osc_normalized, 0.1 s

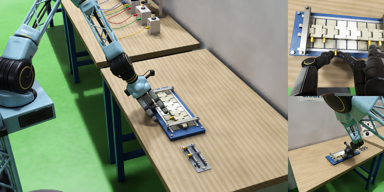R 638 -122 49, 49 -13 -86, -20 -98 4, 5, tips 0 -16 175, 30 107 171, 0 13 177, -30 95 176. Base. Camera -204 -1475 1138, 43 72 -55, 85 -52 -2

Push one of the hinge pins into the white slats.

[0.011, -0.004, 0.003, 0.005, 0.006, 0.002, 1.00, 0.000, 0.000, 0.000, 0.000, 0.000, 0.000, 0.000, 0.000, 0.000, 0.000, 0.000, 0.000, 0.000, 0.000, 0.000]
